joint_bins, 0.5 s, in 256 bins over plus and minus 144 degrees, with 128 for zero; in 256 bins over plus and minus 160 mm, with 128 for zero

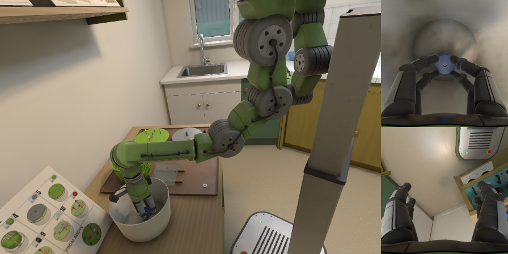R joints 48 -43 57 102 113 156 -25, 250 -384 138, 0 0 -100, 0 100 0, 126, tips 18 -74 147, 18 74 147, -18 74 147, -18 -74 147. L joints 48 -10 49 60 138 122 -107, 355 503 50, 0 0 -100, 96 -28 0, 21, tips 18 18 145, 18 -19 146, -18 -18 146, -18 20 146. Torso joints 830. Base. Camera -131 739 647, 59 -65 -49, -78 -62 -12

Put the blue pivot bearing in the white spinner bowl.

128 128 128 128 128 128 128 255 128 128 128 128 128 128 128 128 128 128 128 128 128 129 127 127 129 126 129 12 128 128 128 128 128 128 128 128 128 128 128 128 128 128 128 128
